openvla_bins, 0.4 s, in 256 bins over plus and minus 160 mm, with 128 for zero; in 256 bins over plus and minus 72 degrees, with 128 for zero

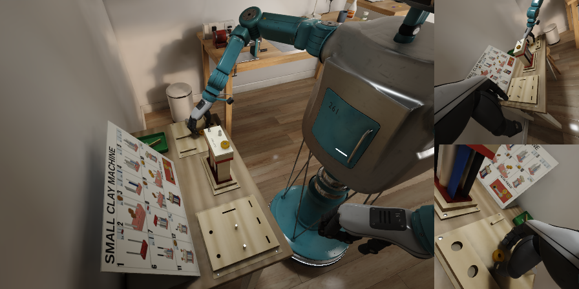R -69 -69 940, 3 69 72, -84 42 -36, 38, tips 15 21 124, 24 74 125, 7 73 125. L 234 176 395, 3 69 72, 90 30 -32, 35, tips 15 -12 125, 15 -81 126, 7 -43 74. Base. Camera 667, -3 -69 -72

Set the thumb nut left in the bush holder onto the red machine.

128 135 135 128 128 128 71 128 129 129 128 124 129 128 124 129 128 128 128 128 128 128 94 128 128 128 128 128 128 128 128 128 128 128 128
